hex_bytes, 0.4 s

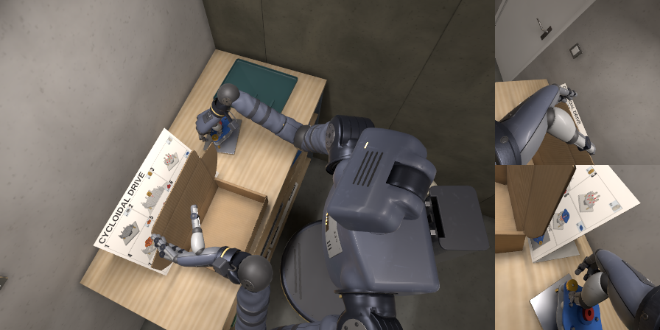R -255 1090 593, 0 100 0, -95 0 -32, 22, tips 10 19 124, 15 70 126, 6 43 74, -10 40 66, -21 39 59. L -253 749 182, -51 5 86, 82 -27 51, 96, tips 15 12 123, 21 -106 124, 4 -106 125, -13 -107 122, -28 -104 102. Base. Camera 1198, -10 91 40, 99 11 0

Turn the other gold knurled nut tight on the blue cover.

8D88527FB800800800D668228247FC800800800800800800800800800800800800800800800800800800000800800800800800800800800800800800800800800800800800800
